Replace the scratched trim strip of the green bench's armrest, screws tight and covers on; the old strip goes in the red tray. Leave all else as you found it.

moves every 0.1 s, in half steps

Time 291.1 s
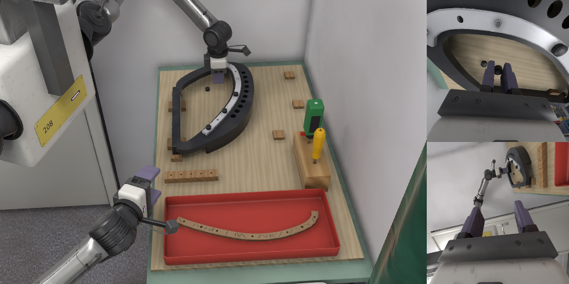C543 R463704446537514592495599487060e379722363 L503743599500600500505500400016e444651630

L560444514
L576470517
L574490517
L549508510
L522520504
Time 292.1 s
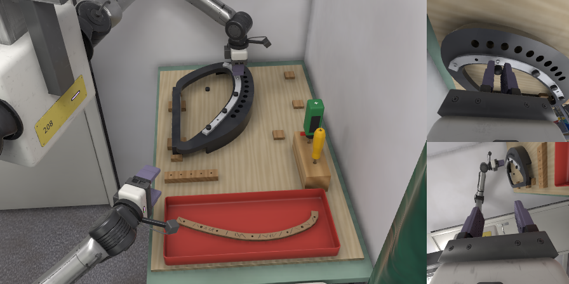C543 R463704446537514592495599487060e379722363 L519741603500600500505500400016e450657627

L500530500
L500530500
L500520500500500500510
L500510500500500500507
hold
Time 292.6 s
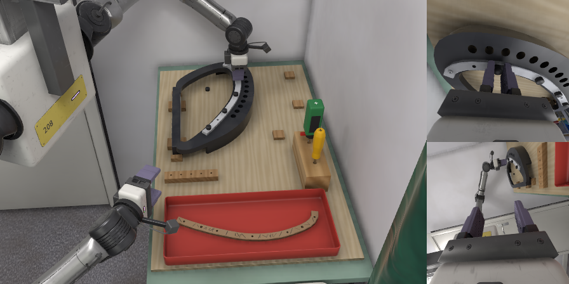C543 R463704446537514592495599487060e379722363 L519746603500600500505500400016e452659626

hold
hold
hold
hold
hold
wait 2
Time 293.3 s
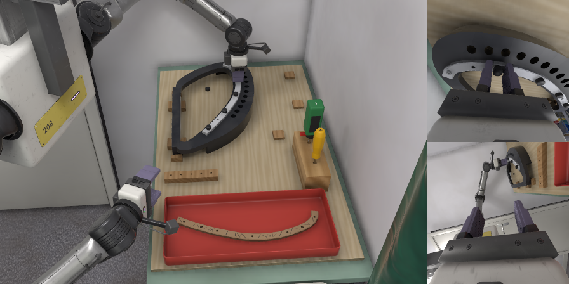C543 R463704446537514592495599487060e379722363 L519746603499600500505500400023e452660626

L500484500
L500470500
L500478500
L500494500
hold
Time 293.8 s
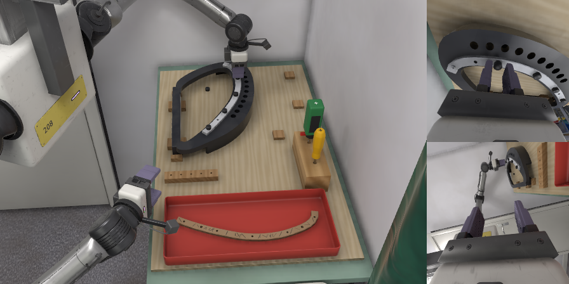C543 R463704446537514592495599487060e379722363 L519742603500600500505500400023e451658627

L500500500500500500485
hold
hold
hold
hold
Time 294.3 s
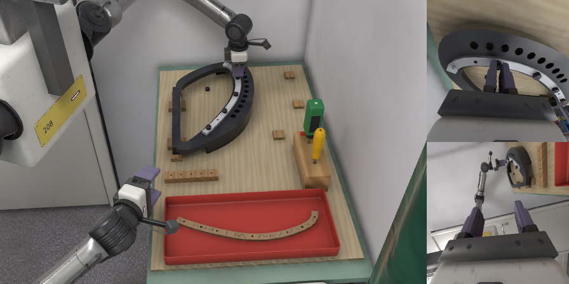C543 R463704446537514592495599487060e379722363 L519742603500600500505500400006e451658627

hold
L500502500
L498512500
L496524497
L496530497
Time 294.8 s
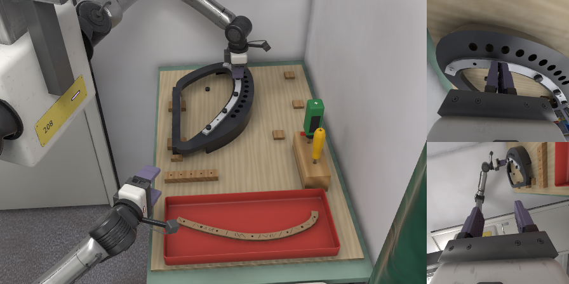C543 R463704447537514592495599487060e379722363 L519744603500600500505500400005e451659627

L493534495
L493536495
L493536495
hold
hold
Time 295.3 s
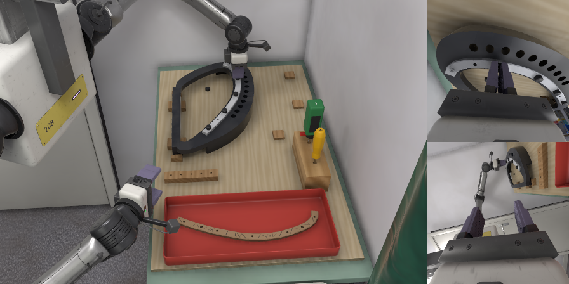C543 R463704447537514592495599487060e379722363 L519744603500600499505499400006e451659627

hold
hold
hold
hold
hold
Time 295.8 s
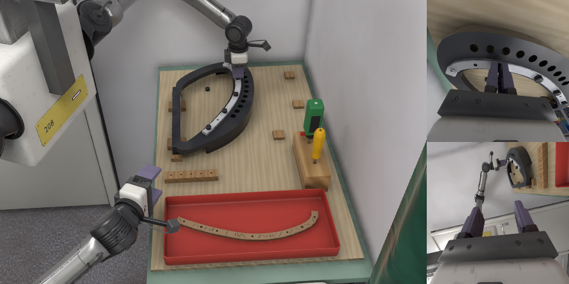C543 R463704447537514592495599487060e379722363 L519744604500600499505499400006e451659627

hold
L491526494
L491516494
L493506495
L492496497500500500524
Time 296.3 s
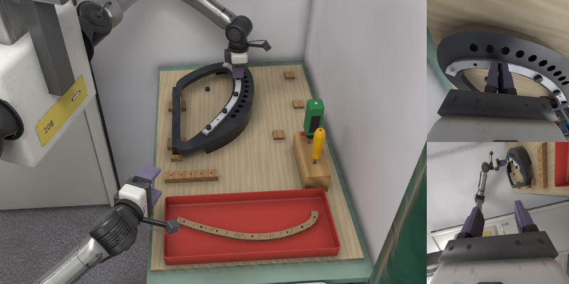C543 R463704446537514592495599487060e379722363 L519744603500600500505500400006e451659627

L473488502500500500500
L452482508
L425488512
L405500512e440450518
L403520512e451460512
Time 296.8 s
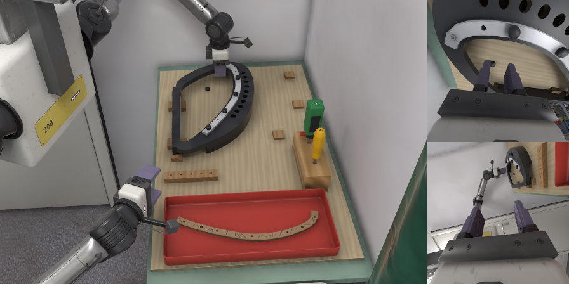C543 R463704446537514592495599487060e379722363 L501742606500600500505500400029e441649630

L419538509
L455552504
L486556502
L498538500
L500514500
